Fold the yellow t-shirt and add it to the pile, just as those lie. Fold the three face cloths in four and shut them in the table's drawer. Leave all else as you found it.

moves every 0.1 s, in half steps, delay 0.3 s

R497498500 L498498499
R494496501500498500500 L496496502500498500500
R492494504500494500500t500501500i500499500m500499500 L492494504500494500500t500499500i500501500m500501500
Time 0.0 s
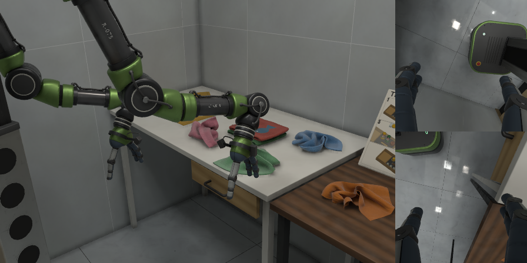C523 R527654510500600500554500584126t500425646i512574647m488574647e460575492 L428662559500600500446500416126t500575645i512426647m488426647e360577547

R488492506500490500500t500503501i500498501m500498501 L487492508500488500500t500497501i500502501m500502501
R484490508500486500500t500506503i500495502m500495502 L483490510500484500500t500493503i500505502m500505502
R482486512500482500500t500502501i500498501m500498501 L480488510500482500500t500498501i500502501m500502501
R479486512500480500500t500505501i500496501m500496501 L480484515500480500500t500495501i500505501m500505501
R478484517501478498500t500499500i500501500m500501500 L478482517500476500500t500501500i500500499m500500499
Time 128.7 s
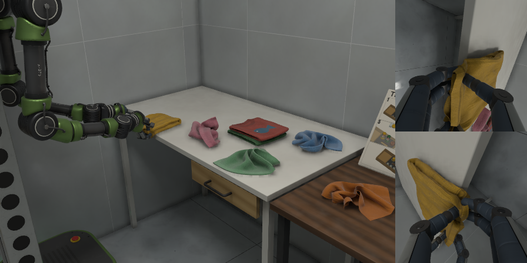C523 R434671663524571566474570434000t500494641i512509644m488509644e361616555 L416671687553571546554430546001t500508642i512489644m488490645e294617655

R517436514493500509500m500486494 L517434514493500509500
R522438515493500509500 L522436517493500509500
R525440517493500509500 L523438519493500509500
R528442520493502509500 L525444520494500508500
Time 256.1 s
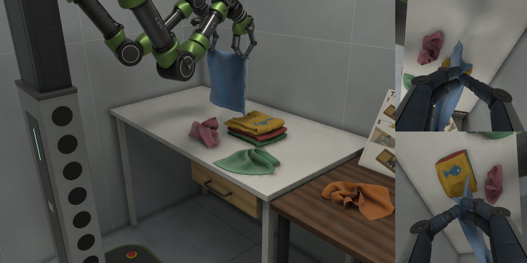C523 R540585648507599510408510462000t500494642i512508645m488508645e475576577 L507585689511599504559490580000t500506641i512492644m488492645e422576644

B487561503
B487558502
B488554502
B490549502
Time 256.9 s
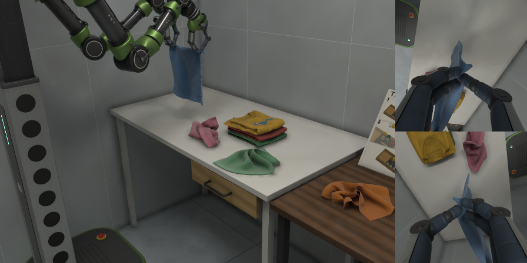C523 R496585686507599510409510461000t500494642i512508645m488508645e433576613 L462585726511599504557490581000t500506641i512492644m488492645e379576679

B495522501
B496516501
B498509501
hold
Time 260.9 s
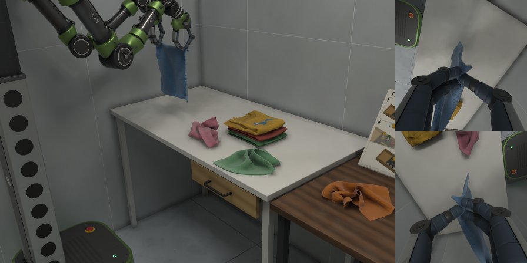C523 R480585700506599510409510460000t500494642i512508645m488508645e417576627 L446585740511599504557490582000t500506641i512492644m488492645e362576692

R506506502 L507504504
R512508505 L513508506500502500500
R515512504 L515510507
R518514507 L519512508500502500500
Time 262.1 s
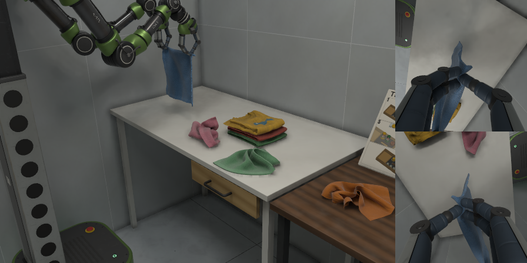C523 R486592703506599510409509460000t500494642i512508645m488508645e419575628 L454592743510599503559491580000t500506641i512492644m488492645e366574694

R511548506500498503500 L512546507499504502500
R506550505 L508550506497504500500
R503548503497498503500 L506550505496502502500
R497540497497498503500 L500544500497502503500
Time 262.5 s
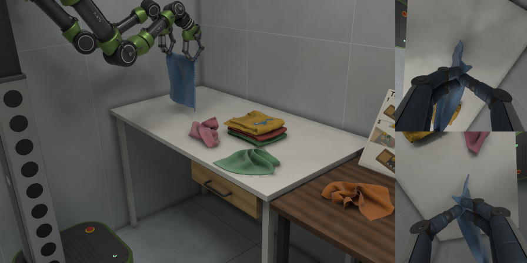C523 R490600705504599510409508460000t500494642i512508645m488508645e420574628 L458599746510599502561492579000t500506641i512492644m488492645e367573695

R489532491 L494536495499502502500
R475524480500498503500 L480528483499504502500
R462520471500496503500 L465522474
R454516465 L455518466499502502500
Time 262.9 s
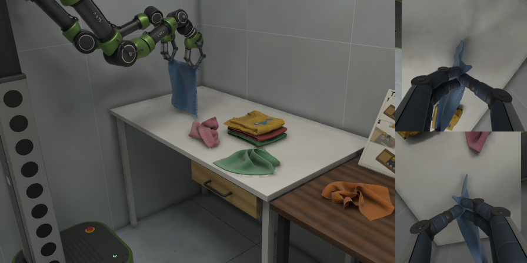C523 R491609706502600508409505459000t500494642i512508645m488508645e421574628 L459608747509600500562495578000t500506641i512492644m488492645e367572696

R452518463499498502500 L452518463497502500500
R457520467499498502500 L455520466
R462524471499498502500 L460524470499502502500
R465528474497498503500 L464526471497502503500
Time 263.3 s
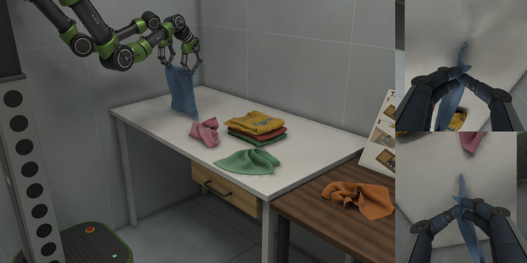C523 R485613701500600508410504457000t500494642i512508645m488508645e417578623 L454613743508600499564496577000t500506641i512492644m488492645e362576693

R468530473497498503500 L466530472497504503500
R468530473 L465530474
R468530473499496502500 L465530474499502502500
R465532474 L465530474499502502500
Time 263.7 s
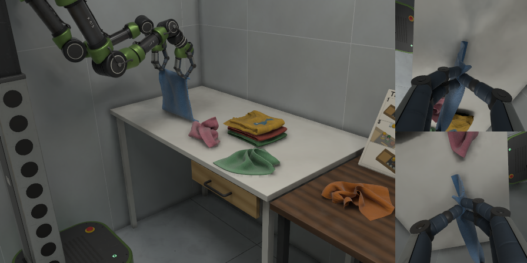C523 R478617696499600507410503456000t500494642i512508645m488508645e411582617 L447617737507600498565497576000t500506641i512492644m488492645e355580689

R466530475500498503500 L465532474499502502500
R466532475500498503500 L466532475
R468532473500498500500 L466534475500502500500
R468532476501496498500 L468534473501504498500
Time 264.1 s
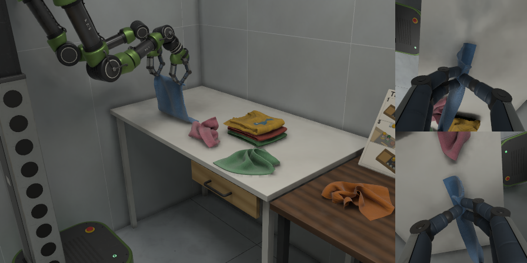C523 R472623691498600506411501454000t500494642i512508645m488508645e407585612 L441623733506600496566499575000t500506641i512492644m488492645e348584686

R468534476503496497500 L469534475
R469532477 L471532476503502497500
R472530477501498496500 L471530479503502497500
R475528480 L472528480
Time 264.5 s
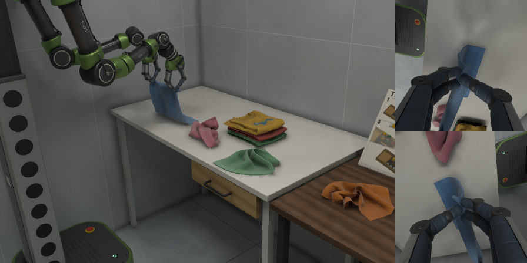C523 R467629687497600507412501453000t500494642i512508645m488508645e402587606 L435629728506600496567499574000t500506641i512492644m488492645e341586683

R477528481501498498500 L476528482501502498500
R479524485501498498500 L479526485501502498500
R480520486501498498500 L481522485501502498500
R483518489 L483518486501502498500
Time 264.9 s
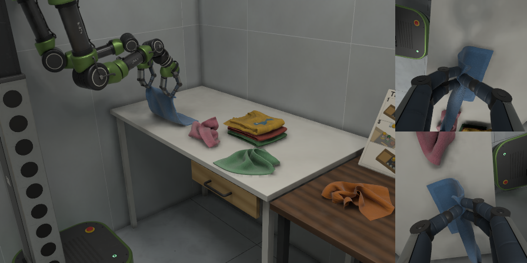C523 R462635683499600507412503452000t500494642i512508645m488508645e397588600 L430635724507600497568497573000t500506641i512492644m488493645e335588679

R486516489501498498500 L486514489
R488512490 L488512490501502498500
R491510492 L489510491
R494506495 L494506495
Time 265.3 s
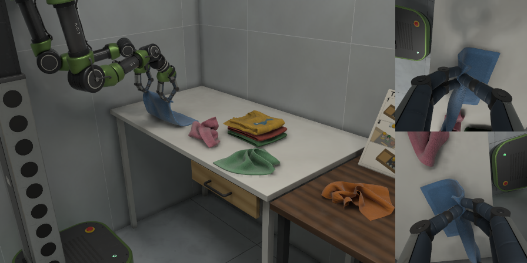C523 R459639681500600508413504451000t500494642i512508645m488508645e394589596 L427639722508600498569496572000t500506641i512492644m488493645e330589677

L497502497
hold
hold
hold
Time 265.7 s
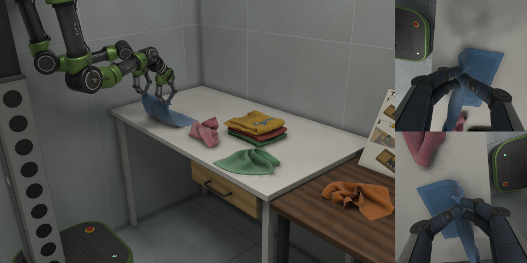C523 R457642679501600508413505450000t500494642i512508645m488508645e393589594 L425642720508600499570495572000t500506641i512492644m488493645e328589676

hold
R502498501 L502498501
R505500504 L506500505
R509502508500498500500 L511500509499500502500
R512502510499498502500 L512502510
R518502512497498503500 L515502513497500503500
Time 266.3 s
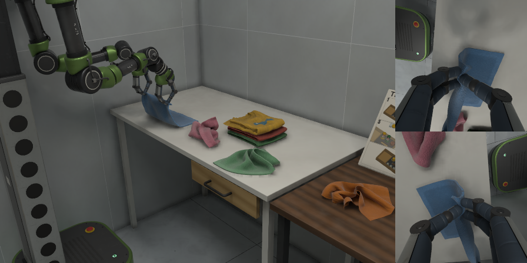C523 R457642679500600508413505450000t500494642i512508645m488508645e393589594 L425642720508600499570495572000t500506641i512492644m488493645e328589676

R520504517497498503500 L517504514
R522506518497498503500 L522506518499500504500
R523508519496496502500 L522508521499500504500
R526508519 L523510522497500503500
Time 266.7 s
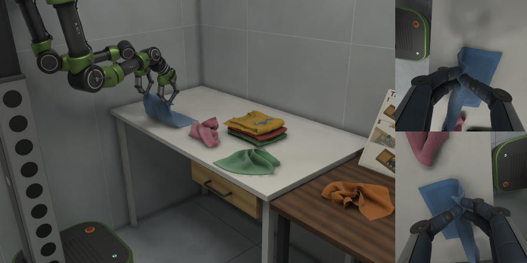C523 R459642681500600508414503450000t500494642i512508645m488508645e395589597 L427642722507600498570497572000t500506641i512492644m488493645e331589678

R526510522497496503500 L523512522497502503500
R526514522 L525514520497502503500
R526514522497498503500 L525516520497500503500
R526518522497498503500 L523518519
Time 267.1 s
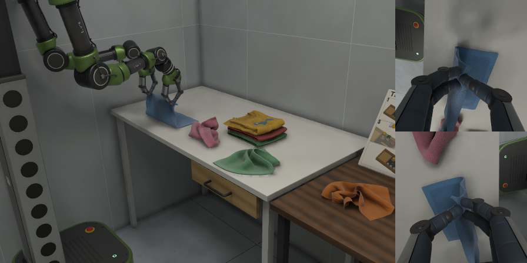C523 R463644684498600506415501448000t500494642i512508645m488508645e399588602 L431644725505600497570499572000t500506641i512492644m488493645e337587681

R525518520497496503500 L522518521499500502500
R525520520 L520520519497500503500
R523522519500498503500 L520522519
R523524519499498504500 L522524518496500502500
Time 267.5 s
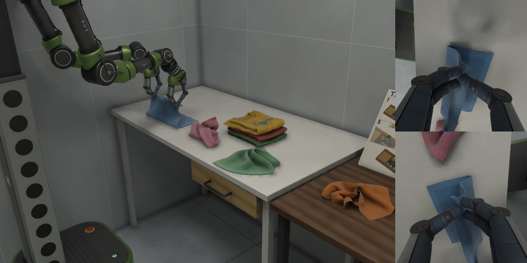C523 R469647689495600504415498447000t500494642i512508645m488508645e404586608 L436647730503600494570502571000t500506641i512492644m488493645e344585684

R523524519497496503500 L520524517
R522524518499496502500 L520524517499502502500
R520526517499496502500 L517526517499502502500
R520526517 L516528516
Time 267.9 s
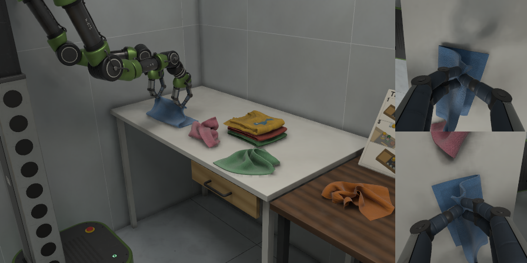C523 R474651693493600503417496445000t500494642i512508645m488508645e409583614 L440652734501600493570505571000t500506641i512492644m488492645e350583688

R521528515499498502500 L514528514499500502500
R518530512499496502500 L515530513499500502500
R515530510499496502500 L514530511499500502500
R512530510499498502500 L511530509499500502500
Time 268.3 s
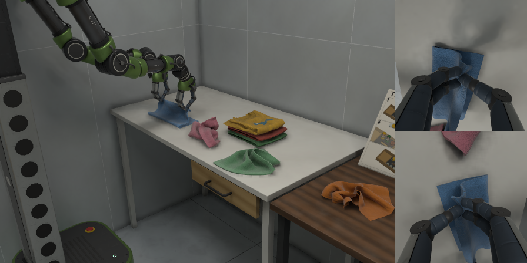C523 R478656696491600501418494443000t500494642i512508645m488508645e415580620 L444657737500600491571507570000t500506641i512492644m488492645e356579691

R511530509 L509528508
R508528506499498502500 L506528505499502502500
R505526504 L505526504
R503522503 L503520503
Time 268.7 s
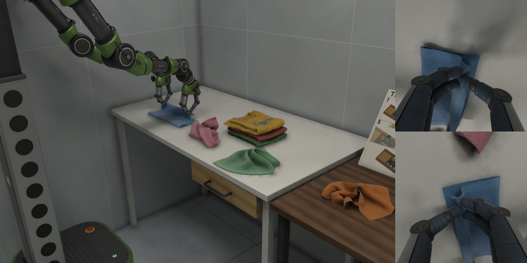C523 R481662699490600500419492442000t500494642i512508645m488508645e420575626 L447663739498599490570508570000t500506641i512492644m488492645e363575695

R502518501 L502516501
R500514500500500500500t500515492 L500514500
R500510500 L498510499500500500500
R498506499 L497506497
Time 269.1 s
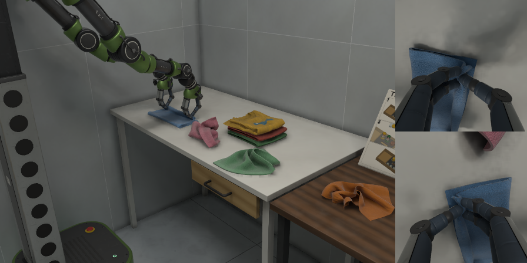C523 R482667700489599499420491441000t500494642i512508645m488508645e425571631 L448667740497599489571509570000t500505641i512492644m488492645e369570698

L498500499
hold
hold
hold
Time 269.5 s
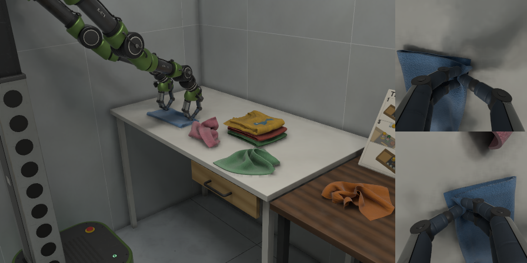C523 R483670700489599499420491441000t500494642i512508645m488508645e427567634 L449670740497599489571509570000t500505641i512492644m488492645e372567700

R498500496 L498498499
R501502496 L497500500
R501504496 L499502502
R501504496
R501502496t500510496i500491496m500491496 L499500502501500498500t500491496i500509497m500509496
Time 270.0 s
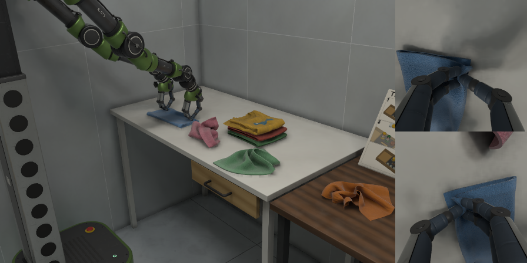C523 R483670700489599499420491441000t500494642i512508645m488508645e427567634 L449670740497599489571510570000t500505641i512492644m488492645e372567700

R503500497503500497500t500498501i500501500m500501500 L499498502503500497500t500502501i500499500m500499500
R503498497504500495500t500490504i500507502m500506502 L500496503504500495500t500510504i500493502m500493502
R501498498505500494500t500488504i500509502m500508502 L500496503505500494500t500513504i500491502m500491502
R501498498505500494500t500486503i500510502m500510502 L500496503505500494500t500514503i500489502m500489501
